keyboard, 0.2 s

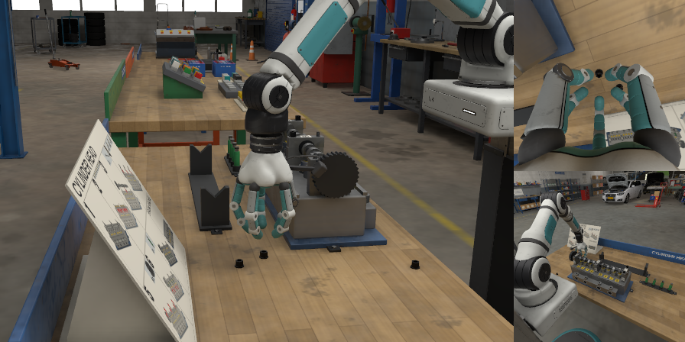R 20 403 1081, 0 100 0, -88 0 -47, 40, tips 0 -28 147, 27 -9 146, 17 23 146, -16 23 146, -27 -9 146. Base. Camera 466, 0 26 96, 100 -1 0

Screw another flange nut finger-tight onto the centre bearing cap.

> f11 x6 thumb 0 3 0 index -2 1 0 middle -2 -3 0 ring 2 -2 0 little 3 1 0
